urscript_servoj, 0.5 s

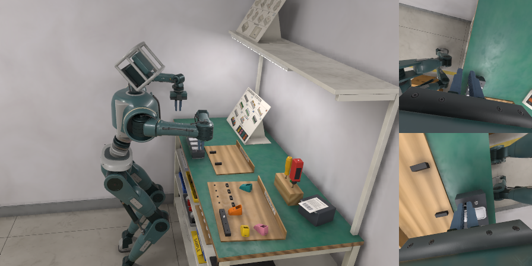R joints 91 22 -97 105 -91 83 -6, 402 -33 72, 0 0 -100, -100 2 0, 8. L joints 133 82 -119 130 -77 97 -45, 318 329 181, 0 0 -100, 100 -3 0, 16. Torso joints 339. Base. Camera -18 -1766 997, 21 88 -42, 98 -21 5
servoj([1.5843, 0.3820, -1.6952, 1.8292, -1.5931, 1.4514, -0.0983]) # right
rq_move(237) # right
servoj([2.3286, 1.4316, -2.0851, 2.2612, -1.3410, 1.6887, -0.7837]) # left
rq_move(218) # left
set_torso([0.339])
set_base([0.000, 0.000, 0.0000])

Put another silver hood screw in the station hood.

servoj([1.5626, 0.3799, -1.7114, 1.8229, -1.6178, 1.4327, -0.0996]) # right
rq_move(243) # right
servoj([2.3282, 1.4302, -2.0854, 2.2602, -1.3409, 1.6880, -0.7838]) # left
set_base([0.000, 0.000, -0.0001])
